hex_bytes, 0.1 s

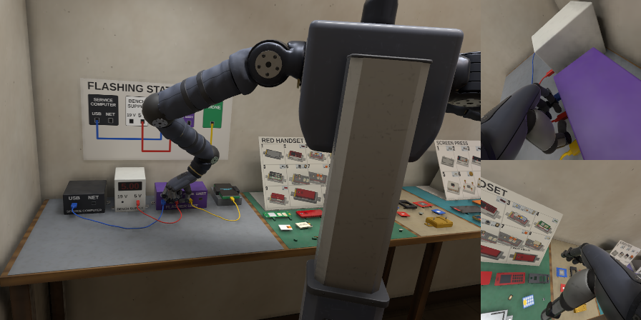R 499 225 1205, 0 100 0, 18 0 98, 96, tips 15 -12 123, 21 106 124, 4 106 125, -13 107 122, -28 104 102. L -191 508 1144, -2 100 2, 95 1 31, 8, tips 18 -31 105, 18 -62 108, 7 -45 63, -10 -43 56, -22 -41 51. Base. Camera 1341, 2 27 96, 100 -8 0

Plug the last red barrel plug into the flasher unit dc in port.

8008008008008008000008008008008008008008008008008008008008008008007CC7F97FF800800800D23800800800800800800800800800800800800800800800800800800
